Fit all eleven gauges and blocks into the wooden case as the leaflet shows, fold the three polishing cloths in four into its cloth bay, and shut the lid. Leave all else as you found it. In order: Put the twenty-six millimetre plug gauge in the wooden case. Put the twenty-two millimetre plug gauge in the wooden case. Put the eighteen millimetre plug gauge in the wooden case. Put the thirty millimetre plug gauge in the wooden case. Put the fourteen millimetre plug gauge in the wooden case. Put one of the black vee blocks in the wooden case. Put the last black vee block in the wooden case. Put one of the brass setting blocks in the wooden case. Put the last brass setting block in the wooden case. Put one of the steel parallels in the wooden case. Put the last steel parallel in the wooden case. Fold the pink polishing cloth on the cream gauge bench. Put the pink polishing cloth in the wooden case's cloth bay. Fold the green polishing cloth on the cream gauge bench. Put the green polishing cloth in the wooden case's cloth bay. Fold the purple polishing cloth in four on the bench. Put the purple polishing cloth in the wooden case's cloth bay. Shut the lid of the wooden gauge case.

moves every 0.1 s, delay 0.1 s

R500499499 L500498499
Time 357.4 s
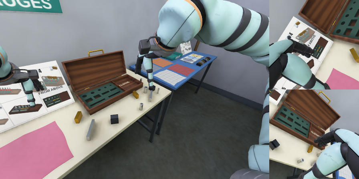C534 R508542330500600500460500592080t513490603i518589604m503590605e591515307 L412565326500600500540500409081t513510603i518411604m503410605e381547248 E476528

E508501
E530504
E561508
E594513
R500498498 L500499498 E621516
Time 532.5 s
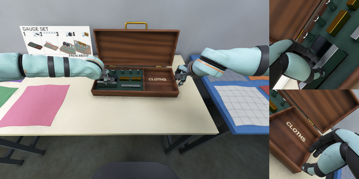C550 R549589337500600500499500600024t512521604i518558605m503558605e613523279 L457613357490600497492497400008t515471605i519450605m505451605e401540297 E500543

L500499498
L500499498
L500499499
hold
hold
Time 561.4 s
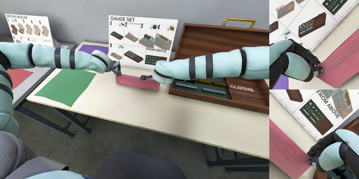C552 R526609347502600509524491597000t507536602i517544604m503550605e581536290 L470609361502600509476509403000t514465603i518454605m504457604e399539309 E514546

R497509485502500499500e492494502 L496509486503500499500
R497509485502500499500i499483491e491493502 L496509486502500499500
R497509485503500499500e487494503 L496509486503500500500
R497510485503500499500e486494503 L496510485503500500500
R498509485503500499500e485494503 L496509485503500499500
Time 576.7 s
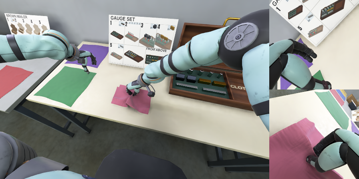C552 R492621333500600500402500521000t513537601i514550604m503548604e547523291 L439590355500600500476500403055t513495604i518427605m504426605e380527284 E514546

R501474499
R501475499m501491496
R500475499
R500474499i501480491
R501475498
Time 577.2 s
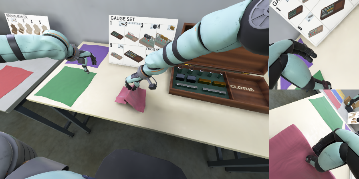C552 R492608333500600501402500521000t514537602i515550604m504547604e546513288 L439590355500600500476500403055t513495604i518427605m504426605e380527284 E514546

R501475499t502524487
R501474499
R501475499
R501475499t501525486m499490495
R501476499
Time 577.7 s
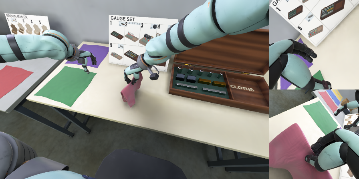C552 R492594333500600501402500521000t516537602i518549605m505548605e545504283 L439590355500600500476500403055t513495604i518427605m504426605e380527284 E514546

R501478498
R501480498
R501483499
R501486499
R501492498
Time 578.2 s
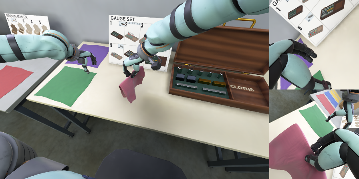C552 R492583333500600500402500521000t516537602i518550605m503547604e545497279 L439590355500600500476500403055t513495604i518427605m504426605e380527284 E514546

hold
R500498499
hold
hold
R501499498
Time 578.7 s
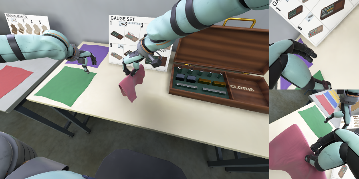C552 R492582333500600500402500521000t516537602i518550605m503547604e544496278 L439590355500600500476500403055t513495604i518427605m504426605e380527284 E514546

hold
hold
hold
hold
hold
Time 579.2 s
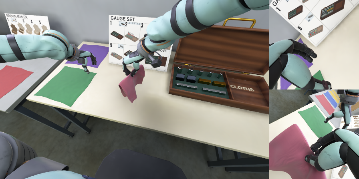C552 R492582333500600500402500521000t516537602i518550605m503547604e545496278 L439590355500600500476500403055t513495604i518427605m504426605e380527284 E514546

hold
hold
hold
hold
Re507504504
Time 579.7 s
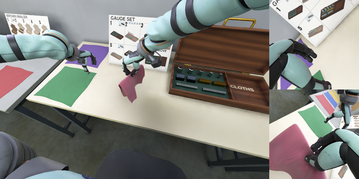C552 R492582333500600500402500521000t516537602i518550605m503547604e545496278 L439590355500600500476500403055t513495604i518427605m504426605e380527284 E514546

Re514506507
Re515507507
hold
Re505505504
hold
